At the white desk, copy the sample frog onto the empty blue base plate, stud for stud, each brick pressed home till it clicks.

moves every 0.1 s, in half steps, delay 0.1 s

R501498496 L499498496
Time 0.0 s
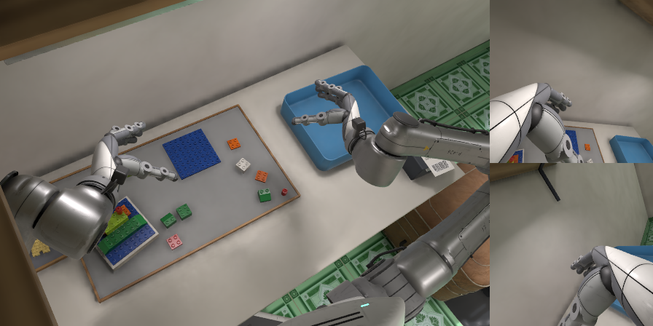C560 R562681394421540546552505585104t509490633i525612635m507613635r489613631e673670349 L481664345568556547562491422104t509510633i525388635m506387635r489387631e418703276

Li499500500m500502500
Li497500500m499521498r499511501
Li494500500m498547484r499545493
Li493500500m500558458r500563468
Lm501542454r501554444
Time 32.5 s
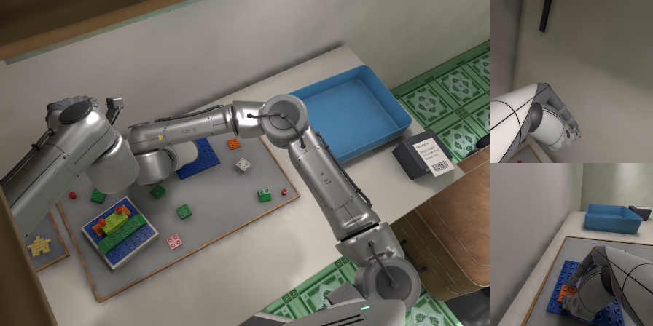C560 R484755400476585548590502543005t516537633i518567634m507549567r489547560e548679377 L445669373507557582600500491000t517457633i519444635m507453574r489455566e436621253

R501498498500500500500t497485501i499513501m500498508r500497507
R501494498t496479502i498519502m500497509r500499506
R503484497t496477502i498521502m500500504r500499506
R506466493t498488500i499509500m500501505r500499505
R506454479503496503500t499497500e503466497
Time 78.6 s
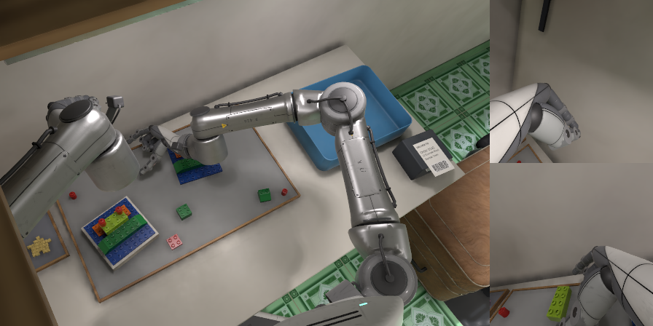C560 R458748388427559465459503591060t510499634i516603635m507547580r489543572e582681389 L445669374507557582600500491000t517457634i519444636m507453574r489455566e436620253

hold
hold
R501500498
hold
hold
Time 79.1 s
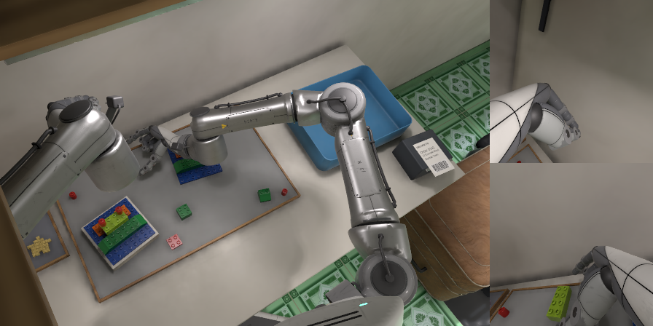C560 R457748388427559465459503591060t510499634i516603635m507547580r489543572e582682389 L445669374507557582600500491000t517457634i519444636m507453574r489455566e436620253

hold
R488506492504500495500t501504500i500496500
R475516486507500492500t501505500i500494500
R467522484505500491500t501505500
R469522485504500495500t501505500i500495500
R477516487t500510500i500490500m500500499r500501499
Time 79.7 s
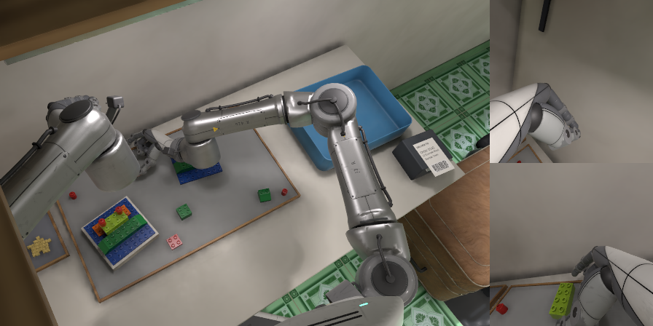C560 R453752386430563467459503591052t511504634i516597635m507547580r489543572e576681388 L445669374507557582600500491000t517457634i519444636m507453574r489455566e436620253

R486514490t500501500i500498500m499500500r500501500
R493506496t500499500
R499500498t500497500
Rr500499500
hold
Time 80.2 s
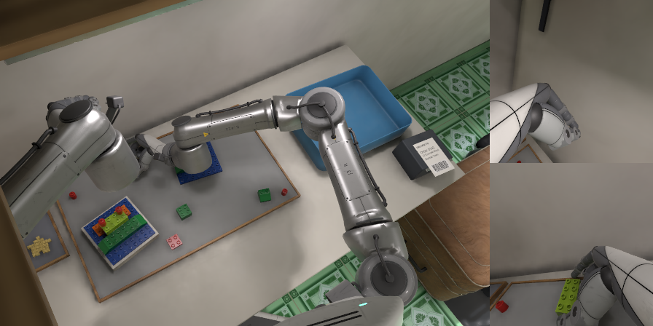C560 R449755385430564467459502591047t511507634i516594635m506547580r489544571e571684387 L445669374507557582600500491000t517457634i519444636m507453574r489455566e436620253

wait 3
R502496499
hold
hold
Lt500498499
hold
Rt501503500i500496500
Rt501504500i500495500
Rt501504500i500495500
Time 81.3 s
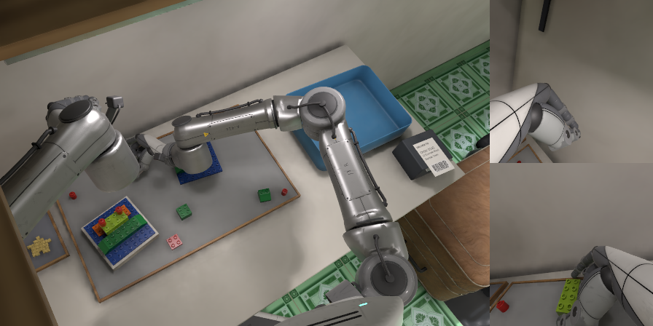C560 R449755384430564467459502591047t512507634i516593635m506547580r489543571e572684387 L445669374507557582600500491000t517457634i519444636m507453574r489455566e436620253

Rt501504500i500495500
Rt501504500i500495500
Rt500499500i500499500
Rt500507500i500493500m501500499r500501499
Rt501514499i501486499m501500496r500500497
Rt501520498i502481497r500500497
Rt501519498m500500497r500500497
